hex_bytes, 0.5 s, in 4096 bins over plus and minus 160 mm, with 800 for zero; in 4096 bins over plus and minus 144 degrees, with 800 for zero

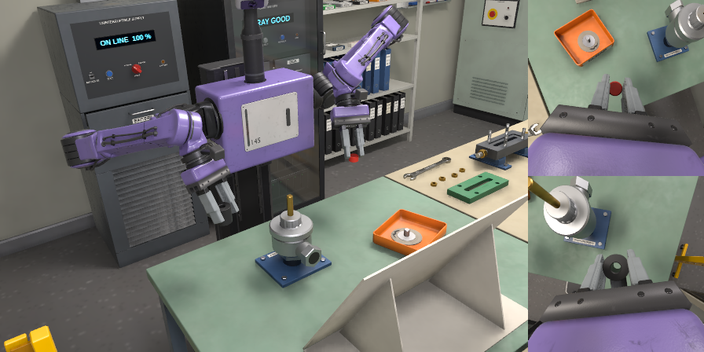R -123 514 878, 37 89 -28, -60 0 -80, 40. L 205 485 1100, 3 82 -56, -100 0 -6, 25. Camera 666, -3 44 90, 100 7 0

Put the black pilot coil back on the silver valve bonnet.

AE16CA64188680170DFF4BF8A268847E580082CFFF
